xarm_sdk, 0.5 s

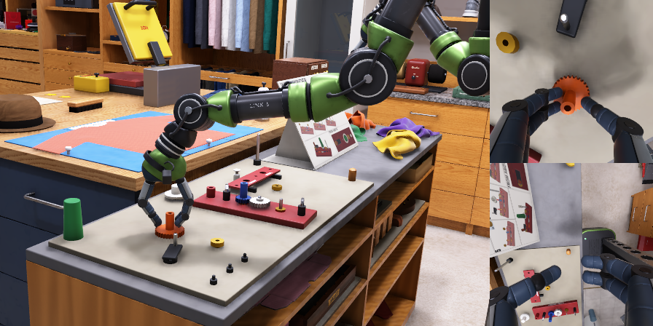R 364 -322 324, -5 0 -100, -100 -4 5, 25, tips 0 -22 129, 12 21 131, -12 21 131. L 558 398 45, -6 -4 -100, 80 59 -8, 26, tips 0 22 146, 12 -21 147, -12 -21 147. Base. Camera -113 1282 480, 47 -84 -27, -87 -50 5
right.set_servo_cartesian([363.5, -321.6, 323.9, 176.9, 0.0, -87.9])
right.set_gripper_position(169)
right.move_thumb(0.0, -21.6, 129.4)
right.move_index(11.5, 20.6, 130.8)
right.move_middle(-11.5, 20.7, 130.9)
left.set_servo_cartesian([558.1, 397.7, 45.1, -175.6, -0.2, 126.4])
left.set_gripper_position(176)
left.move_thumb(0.0, 22.3, 145.6)
left.move_index(11.5, -20.7, 146.5)
left.move_middle(-11.5, -21.1, 146.7)
base.move(0.0, 0.0, 0.0)

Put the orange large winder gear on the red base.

right.set_servo_cartesian([363.6, -321.7, 323.8, 176.8, 0.0, -87.9])
right.set_gripper_position(170)
right.move_thumb(0.0, -21.1, 129.5)
right.move_index(11.5, 20.7, 130.8)
right.move_middle(-11.5, 20.1, 130.8)
left.set_servo_cartesian([558.0, 397.8, 44.7, -175.7, -0.1, 126.5])
left.set_gripper_position(82)
left.move_thumb(0.0, 14.5, 145.6)
left.move_index(11.5, -13.2, 146.6)
left.move_middle(-11.5, -13.1, 146.8)
